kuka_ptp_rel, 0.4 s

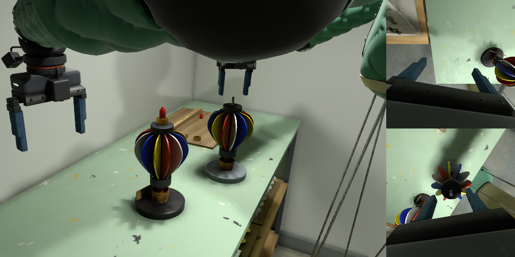R joints 60 28 -81 124 64 -99 132, 524 42 289, 0 1 -100, -63 -77 0, 70. L joints -3 80 -9 112 77 -82 23, 578 620 291, 0 0 -100, 0 -100 0, 110. Torso joints 927. Base. Camera 14 948 547, 55 -76 -35, -80 -60 6

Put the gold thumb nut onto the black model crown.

R: PTP_REL {A1 5.19, A2 4.02, A3 -3.87, A4 -4.20, A5 3.02, A6 6.33, A7 -41.26}
R: GRIP(62.1)
L: PTP_REL {A1 -0.05, A2 0.06, A3 0.04, A4 0.04, A5 0.04, A6 0.03, A7 0.03}
